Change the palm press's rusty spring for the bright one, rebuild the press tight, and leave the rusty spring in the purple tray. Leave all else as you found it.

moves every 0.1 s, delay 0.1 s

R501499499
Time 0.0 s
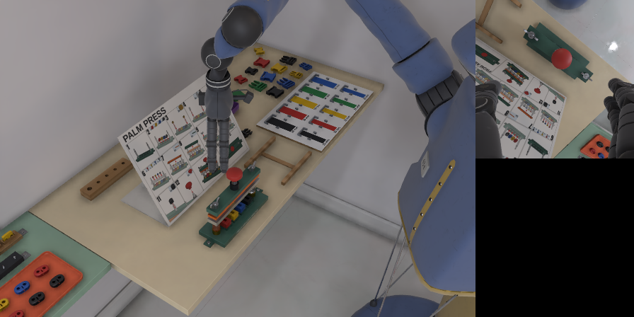C541 R486723523500600500496500400152t500408677i515590678m485590678e553616610

R501497499
R501493499e499496501
R501487499e498489500
R501481498e498483501
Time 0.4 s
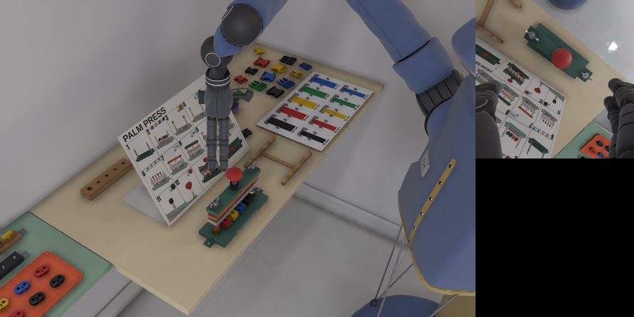C541 R486721523500600500496500400152t500408677i515590678m485590678e554615610

R502476498e499480501
R502472499e500478500
R501473499e500479500
R501476499e499481500
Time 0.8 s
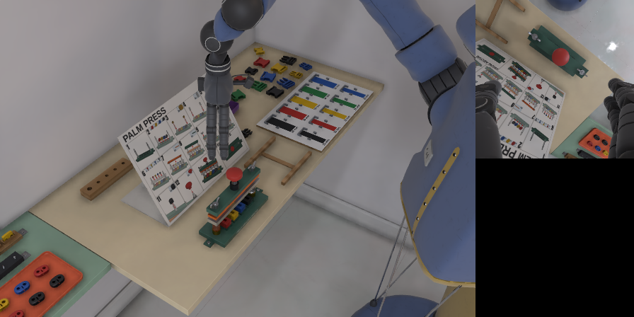C541 R486710523500600500496500400152t500408677i515590678m485590678e554606610

R501478499e498482500
R501478499e498481500
R501478498e498480500
R501477498e498480500
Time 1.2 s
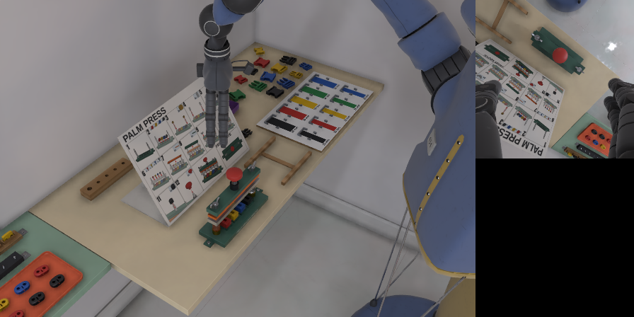C541 R486701523500600500496500400152t500408677i515590678m485590678e554597610

R501477499e498481501
R501478499e498481501
R501479499e498481501
R502478499e499481501
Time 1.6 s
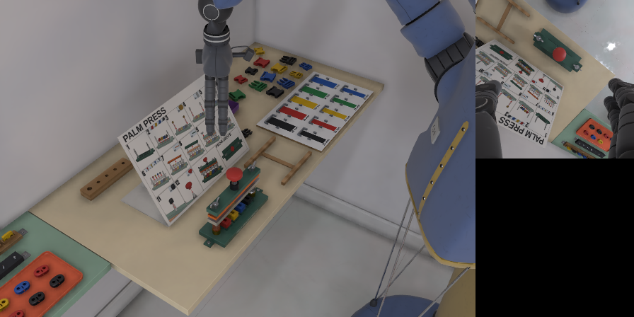C541 R486692523500600500496500400152t500408677i515590678m485590678e554588610

R502478499e499481501
R501478498e498481500
R501479498e498481500
R501480499e498482501
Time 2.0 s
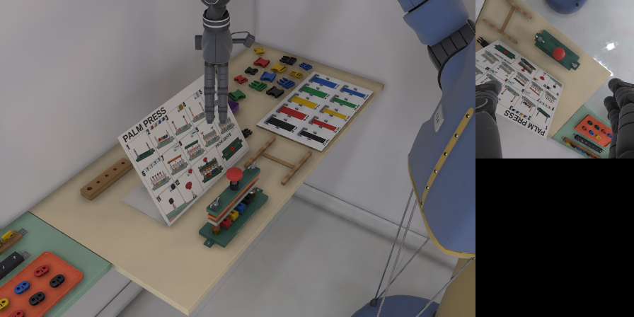C541 R486683523500600500496500400152t500408677i515590678m485590678e554579610

R501484499e497484502
R501490499e496490502
hold
hold
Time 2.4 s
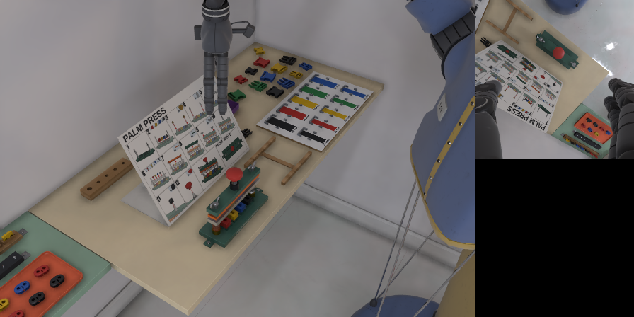C541 R486678523500600500496500400152t500408677i515590678m485590678e553571610

hold
R502497498
hold
hold
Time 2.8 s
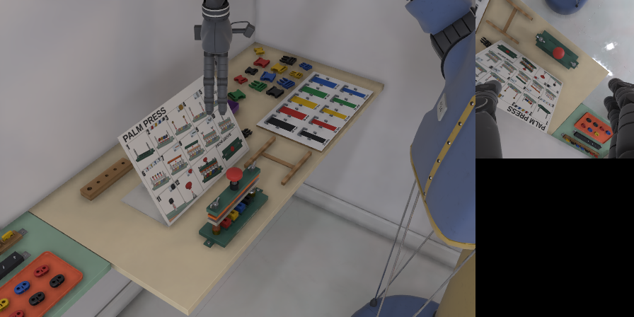C541 R486678523500600500496500400152t500408677i515590678m485590678e553571610

hold
hold
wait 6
R501507496500497500500t500506500i500494500m500494500
R502517491500494500500t500512500i500488500m500488500
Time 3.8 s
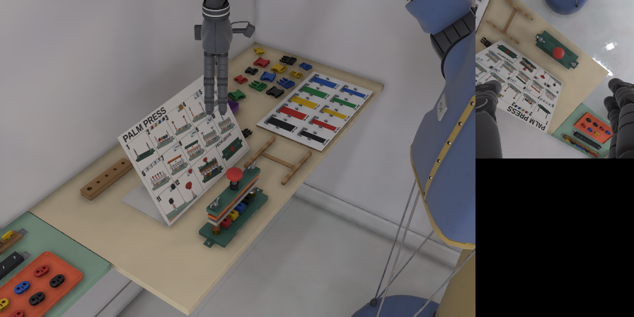C541 R486678523500600500496500400152t500408677i515590678m485590678e553571610

R502527487500490500500t500511500i500489500m500489500
R502533484500486500500t500509499i500490499m500490499e483513492
R502536483500483501500t500507499i500490499m500490499e483513490
R503535483500483501500t500506500i500489500m500489500e483514491
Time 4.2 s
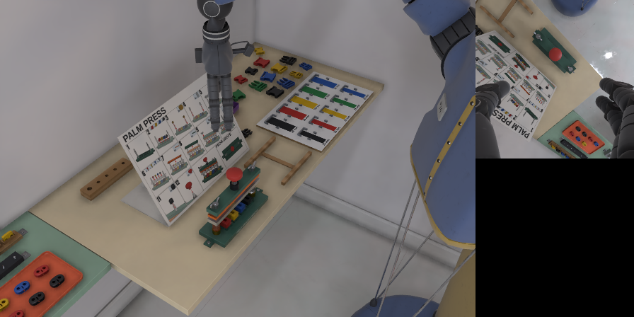C541 R486691517501600500514500401130t500422677i515575678m485575678e548575607

R504533485500483500500t500506500i500488500m500488500e483514491
R503532486500482500500t500507500i500488500m500488500e483514491
R502531485499482501500t500508500i500488500m500488500e484514491
R502531485499482501500t500508500i500488500m500488500e484514490
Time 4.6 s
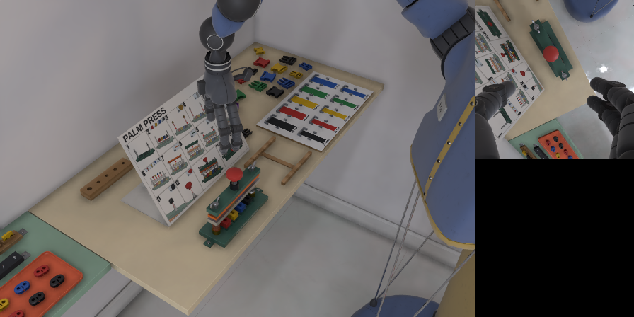C541 R487706511500600500539500408107t500431677i515560678m485560678e540580601

R502530485500482501500t500508500i500495500m500495500e484514488
R503531486500483500500t500509500i500495500m500495500e484515487
R503532485499483500500t500510500e484516486
R502534484499483501500t500498500i500499500m500499500
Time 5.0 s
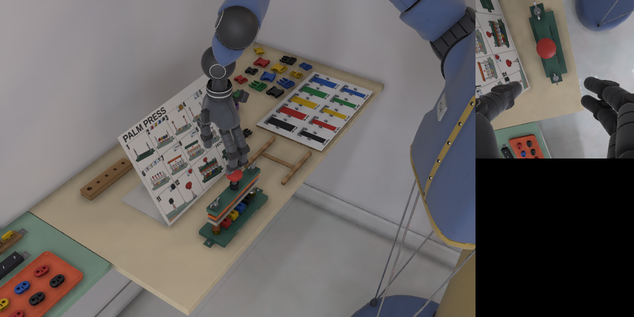C541 R488720505500600500562500422089t500441677i515552678m485552678e534585595

R502535484500483501500t500504500i500493500m500493500
R502535484500484500500i500499500m500499500
R502529486500488500500
R503521490500493501500i500501500m500501500e490512490
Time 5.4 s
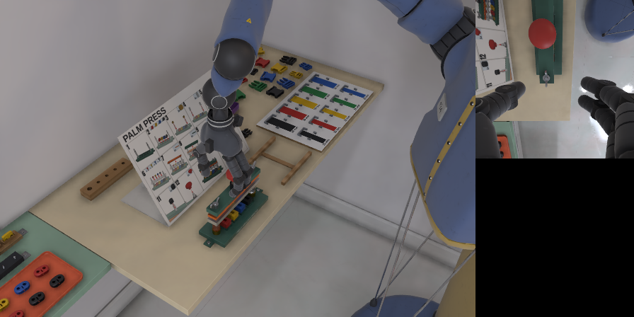C541 R488736498500600500579500439081t500445677i515548678m485548678e526593587

R502510494499496501500t500502500i500502500m500502500e495507495
R502502497m500501500e498503500
Ri500501500
hold
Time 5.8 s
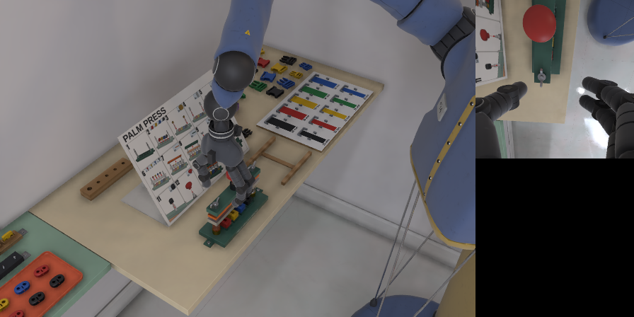C541 R488740496500600500582500443080t500447677i515550678m485550678e524596584

hold
hold
R501498498
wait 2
R502498499
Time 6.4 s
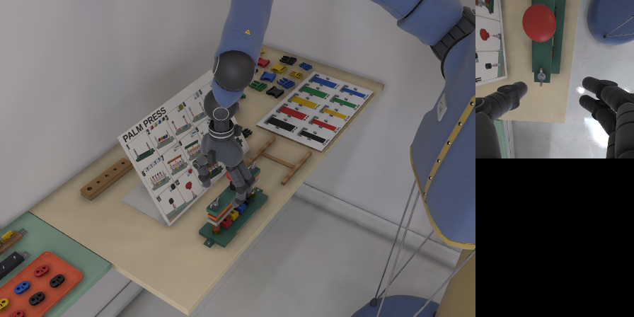C541 R488740496500600500582500443080t500447677i515550678m485550678e524596584

hold
hold
R501508499
R501518500501501500500
R500525500
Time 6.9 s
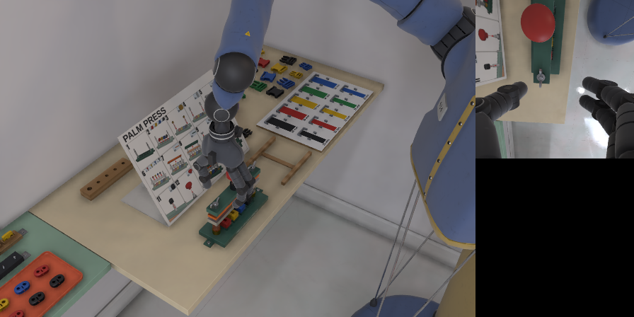C541 R489742496500600500582500443080t500447677i515550678m485550678e523596584

R500527499
R501522499500500500500e492516497
R501515498e494511497
R500506491e495507493
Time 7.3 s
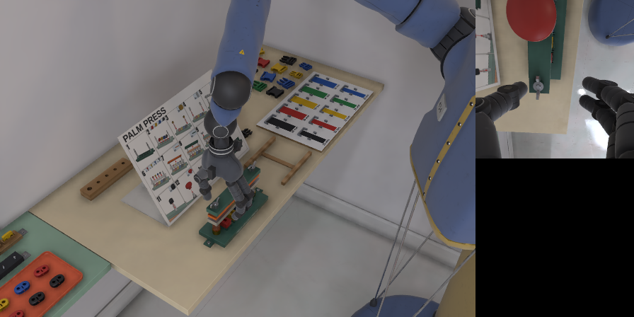C541 R488753497500600500582500443080t500447677i515550678m485550678e519604582

R499501484e495505487
R504499478e495504484
R512499478e496503485
R521499486e498501493
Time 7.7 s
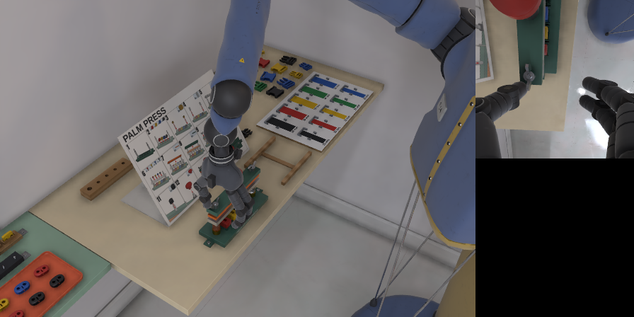C541 R489754490500600501582500442081t500446677i515550678m485550678e517605577

R527498497t500503500e501499503
R524498510e503499514
R517499520t500504500e504500521
R504499525e504500524
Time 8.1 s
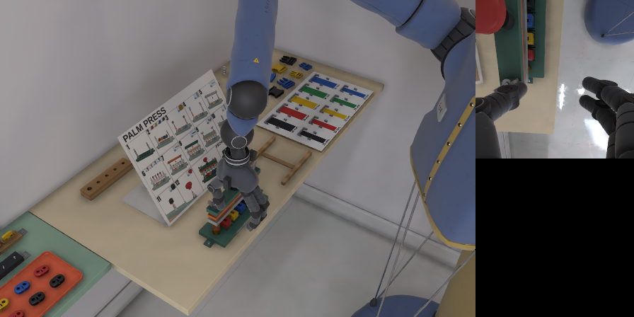C541 R498754490500600500582501443079t500448677i515550678m485550678e518604577

R491499524e504501522
R480499515e501503512
R474499504t500497500e498505501
R476498489t500496500e495505489
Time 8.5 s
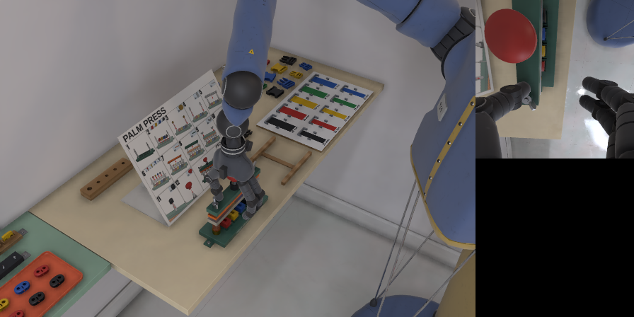C541 R493754499500600500582500443076t500452677i515550678m485550678e519604585

R484498478t500495500e493505480
R496498473e494503478
R509499474e495503481
R521499483e498501491
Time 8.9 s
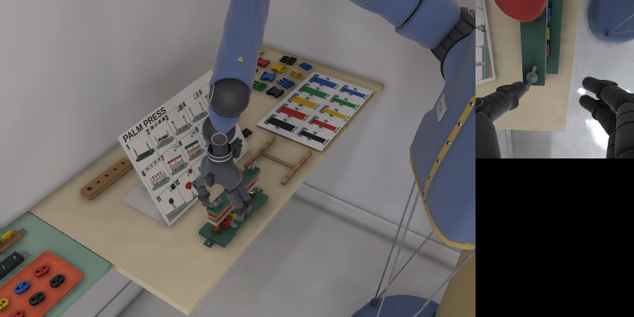C541 R488754490500600501582500442082t500445677i515550678m485550678e517605578

R527498493t500502500
R526498506t500503500
R520499517t500504500
R508499525t500504500
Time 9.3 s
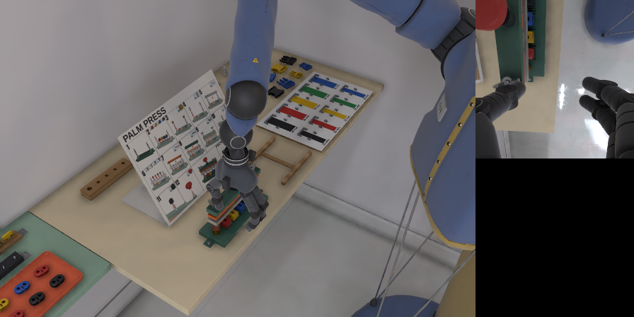C541 R498753489500600500582501443081t500446677i515550678m485550678e518604577

R495499526t500502500e505500523
R482499518e502502513
R475499507t500498500e499503503
R475499493t500496500e496504492
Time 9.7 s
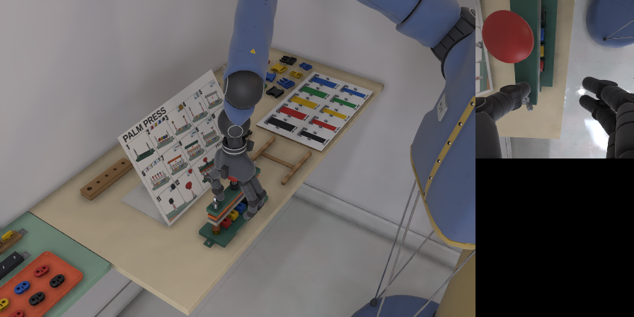C541 R494753499500600500582500443076t500452676i515550678m485550678e519604585

R481499482e494505483
R492498475t500496500e493505479
R505498473t500498500e494503480
R518498479e497501487
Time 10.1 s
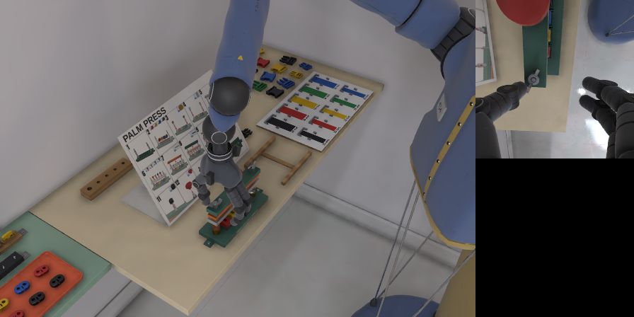C541 R488753491500600501582500442082t500446676i515550678m485550678e518605579

R526499489e499501496
R526499503t500503500e502499508
R522499515t500504500
R512499524t500504500
